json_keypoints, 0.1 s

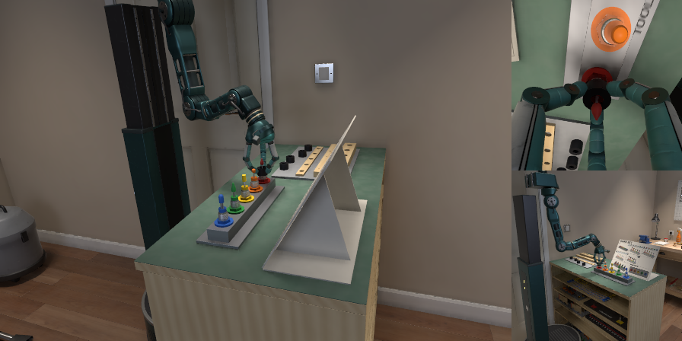R 440 -137 949, 0 0 -100, -97 23 0, 28, tips 0 -22 151, 19 11 151, -19 11 152. Base. Camera 905 -1141 1332, -41 85 -33, 91 42 -7
{"arm": {"points": [440.6, -137.2, 1068.6, 463.8, -142.3, 948.5, 417.1, -131.5, 948.6], "thumb": [0.0, -22.0, 151.4], "index": [19.4, 11.2, 151.1], "middle": [-19.4, 11.2, 151.6]}, "base": [0.0, 0.0, 0.000]}

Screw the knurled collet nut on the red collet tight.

{"arm": {"points": [440.7, -137.3, 1070.1, 463.9, -142.4, 950.0, 416.9, -131.5, 950.1], "thumb": [0.0, -23.1, 151.5], "index": [20.3, 11.1, 151.0], "middle": [-20.3, 11.1, 151.6]}}
